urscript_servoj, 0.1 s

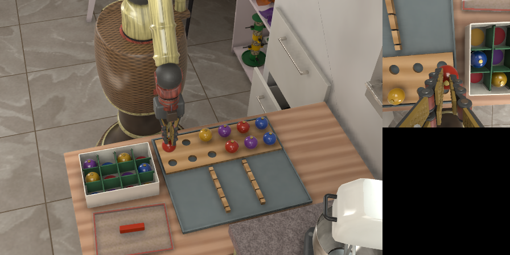R joints 14 23 18 102 1 38 -3, 570 -126 163, 0 1 -100, -19 -98 -1, 10. Torso joints 202. Base. Camera 1717 -641 1557, -61 32 -73, 43 90 3
servoj([0.2364, 0.3963, 0.3055, 1.7764, 0.0143, 0.6603, -0.0547])
rq_move(237)
set_torso([0.202])
set_base([0.000, 0.000, 0.0000])

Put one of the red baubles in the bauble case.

servoj([0.3336, 0.4142, 0.3034, 1.7481, -0.0001, 0.6719, -0.1407])
rq_move(241)
set_base([0.000, 0.000, -0.0001])
